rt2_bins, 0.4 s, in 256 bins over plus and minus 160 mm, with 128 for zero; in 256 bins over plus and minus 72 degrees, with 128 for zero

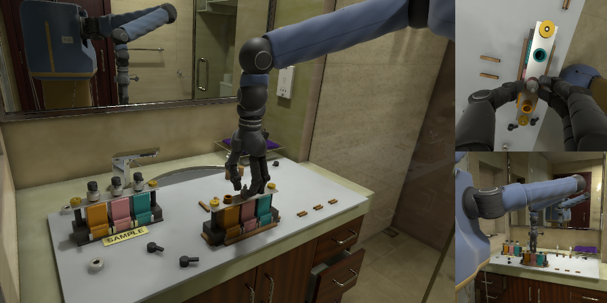R 690 -317 947, -1 1 -100, -100 -1 1, 26, tips 0 -25 177, 15 23 178, -15 24 178. Base. Camera 192 242 1348, 67 -65 -37, -68 -73 6

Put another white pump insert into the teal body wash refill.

0 129 128 144 128 128 128 179 128 119 127 128 137 128 128 137 128 128 128 128
